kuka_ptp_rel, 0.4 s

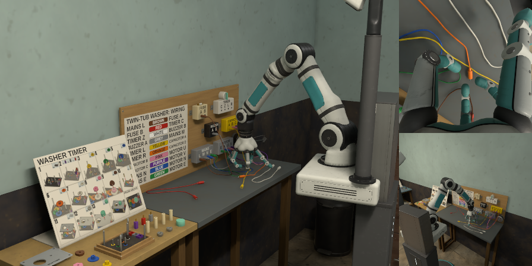R joints 24 29 111 -6 39 -102, 512 -220 47, -1 -7 -100, 13 99 -7, 40, tips 0 -28 133, 109 -35 133, 16 22 132, -17 22 132, -112 -36 130. Torso joints 644. Base. Camera -255 1889 721, 42 -88 -22, -90 -43 0

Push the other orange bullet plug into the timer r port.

PTP_REL {A1 -0.02, A2 4.24, A3 -0.39, A4 -0.43, A5 -3.40, A6 7.53}
GRIP(39.7)
